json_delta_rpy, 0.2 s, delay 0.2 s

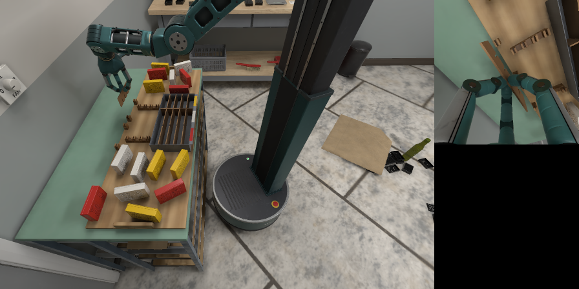R 558 -298 992, 0 0 -100, -14 99 0, 0, tips 0 -7 150, 10 5 151, -6 3 150. Base. Camera 444 517 1505, -22 -58 -78, -93 37 -1

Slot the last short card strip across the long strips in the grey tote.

{"base": {"forward": -7.3, "left": -0.1, "turn_left": 2.2}}
